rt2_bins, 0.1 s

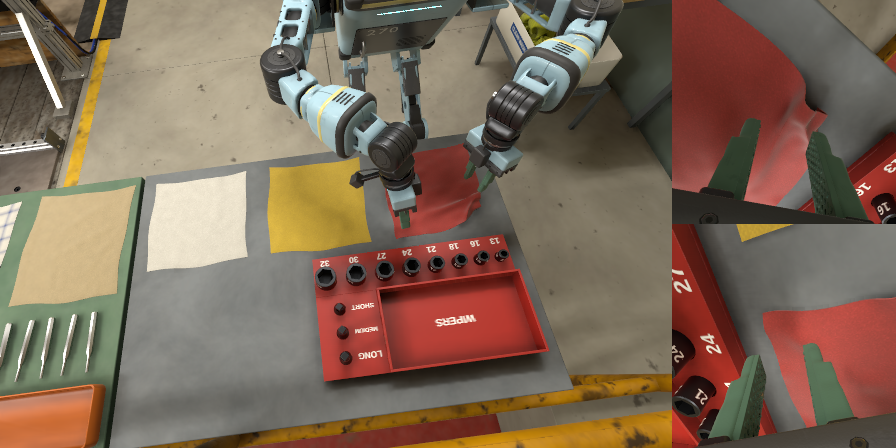R 707 -109 58, 27 16 -95, -96 0 -27, 30. L 643 77 71, 15 -8 -98, 91 41 11, 36. Base. Camera 1029 -267 775, -42 0 -91, 12 99 -6

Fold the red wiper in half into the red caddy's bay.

0 125 128 131 126 131 128 186 124 131 129 130 131 118 171 128 128 128
